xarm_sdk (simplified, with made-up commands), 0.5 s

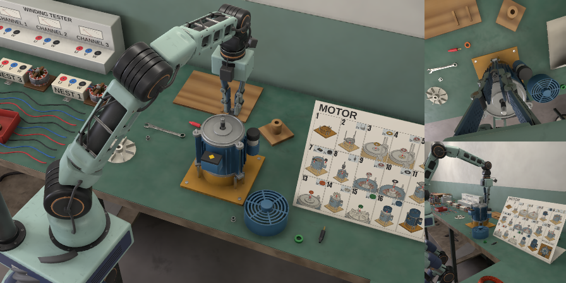R 513 -158 204, 0 0 -100, 14 -99 0, 16. Camera -557 -752 1358, 58 36 -73, 51 -86 -2
arm.set_servo_cartesian([513.1, -158.0, 204.5, -179.9, 0.2, 7.9])
arm.set_gripper_position(100)

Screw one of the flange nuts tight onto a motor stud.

arm.set_servo_cartesian([513.7, -157.4, 204.9, -179.9, 0.2, 41.3])
arm.set_gripper_position(2)
